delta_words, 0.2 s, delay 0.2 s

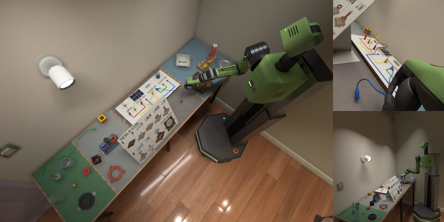R 180 1121 732, -18 98 -7, -97 -17 16, 0, tips 18 39 107, 19 50 108, 6 45 63, -10 43 56. Base. Camera 1238, 1 90 44, 100 -1 0

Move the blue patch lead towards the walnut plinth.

R right 26 down 50 away 32 tipaway 2 cw 1 tipright 4t504520486i505482485m500500500r500500500
